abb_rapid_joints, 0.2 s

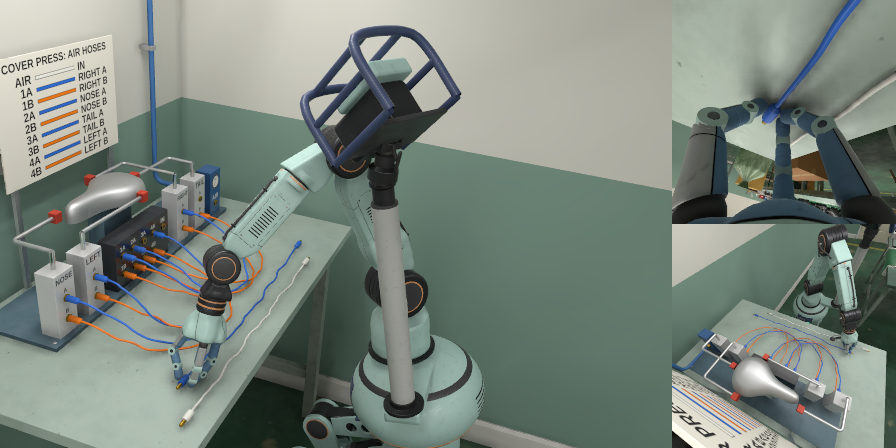R joints -43 9 117 11 27 -147, 315 365 14, 6 38 -92, -100 4 -6, 13, tips 0 -30 147, 3 2 145, -9 4 148. Torso joints 84. Base. Camera -205 1296 919, 23 -87 -44, -95 -30 10
MoveAbsJ [-42.9,9.2,117.1,11.4,27.2,-147.2], vmax, fine, tool0;
g_MoveTo 12.6;
Set_thumb [0.0,-30.0,146.7];
Set_index [2.9,1.6,145.4];
Set_middle [-9.0,3.6,148.4];
Set_torso [84.0];
Set_base [0.0,0.0,0.0];

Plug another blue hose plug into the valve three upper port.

MoveAbsJ [-42.9,9.5,117.0,11.5,27.0,-147.3], vmax, fine, tool0;
g_MoveTo 7.1;
Set_thumb [0.0,-25.0,146.7];
Set_index [3.7,2.2,146.5];
Set_middle [-3.8,2.4,146.4];
